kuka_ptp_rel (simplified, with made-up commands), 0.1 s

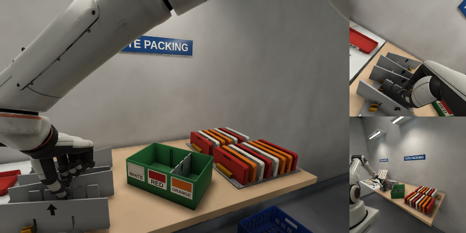R joints -38 48 75 -68 63 85, 714 340 90, 7 -4 -100, 83 -55 8, 0, tips 22 56 176, 23 76 178, 9 61 102, -14 57 91, -30 56 82. Torso joints 542. Base. Camera 220 375 395, 74 -63 -24, -64 -77 2

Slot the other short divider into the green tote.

PTP_REL {A1 -0.03, A2 -0.56, A3 -0.03, A4 0.18, A5 0.47, A6 -0.68}
SET_middle({middle_x -0.1, middle_y 0.1, middle_z -2.1})
SET_ring({ring_x 0.1, ring_y -0.1, ring_z -1.6})
SET_little({little_x 0.2, little_y 1.1, little_z -2.5})
